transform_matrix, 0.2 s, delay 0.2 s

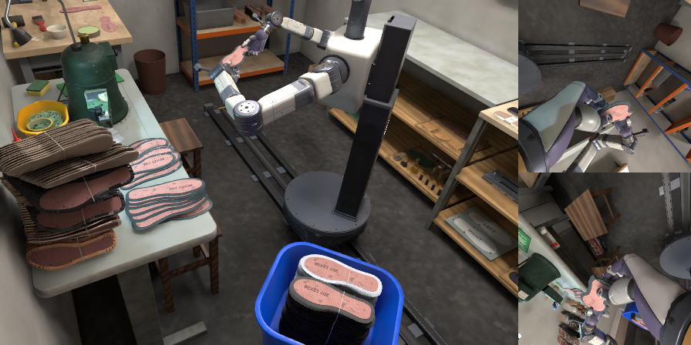R 579 -94 913, 22 98 2, 13 -1 -99, 1, tips 15 36 125, 21 54 126, 4 52 126, -13 49 122, -28 52 110. L 547 94 913, 20 -96 20, -13 18 97, 0, tips 15 -38 124, 21 -54 126, 4 -52 123, -12 -50 121, -28 -50 110. Base. Camera -250 1540 1706, 30 -70 -65, -90 -44 6
right matrix: 0.967 0.131 0.219 0.579 -0.220 -0.005 0.976 -0.094 0.129 -0.991 0.024 0.913; gripper: 0.001; thumb: 0.015 0.036 0.125; index: 0.021 0.054 0.126; middle: 0.004 0.052 0.126; ring: -0.013 0.049 0.122; little: -0.028 0.052 0.110
left matrix: 0.971 -0.132 0.201 0.547 0.223 0.179 -0.958 0.094 0.091 0.975 0.204 0.913; gripper: 0.000; thumb: 0.015 -0.038 0.124; index: 0.021 -0.054 0.126; middle: 0.004 -0.052 0.123; ring: -0.012 -0.050 0.121; little: -0.028 -0.050 0.110
base: 0.000 0.000 0.000

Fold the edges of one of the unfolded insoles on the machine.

right matrix: 0.967 0.131 0.218 0.579 -0.220 -0.005 0.976 -0.094 0.129 -0.991 0.024 0.913; gripper: 0.000; thumb: 0.016 0.050 0.120; index: 0.020 0.047 0.123; middle: 0.004 0.048 0.124; ring: -0.012 0.046 0.121; little: -0.028 0.050 0.110
left matrix: 0.971 -0.132 0.201 0.547 0.223 0.180 -0.958 0.094 0.090 0.975 0.204 0.913; thumb: 0.014 -0.051 0.120; index: 0.020 -0.047 0.124; middle: 0.004 -0.049 0.122; ring: -0.012 -0.049 0.120
